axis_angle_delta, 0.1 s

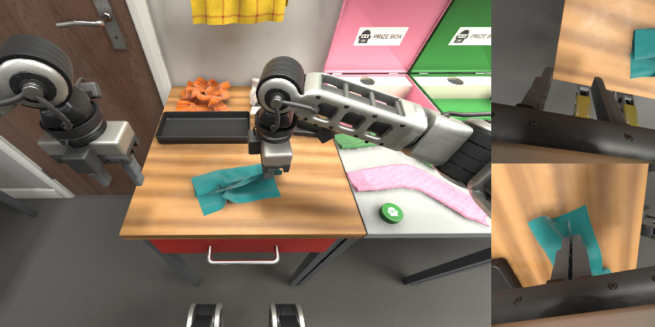R 392 -50 865, 0 0 -100, -100 -5 0, 2. L 342 231 913, 0 0 -100, 0 -100 0, 52. Base. Head 0 52. Camera 115 0 1248, 62 0 -79, 0 -100 0

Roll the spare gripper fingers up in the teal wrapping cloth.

right position: 0.9 0.0 1.3; gripper: 0.0
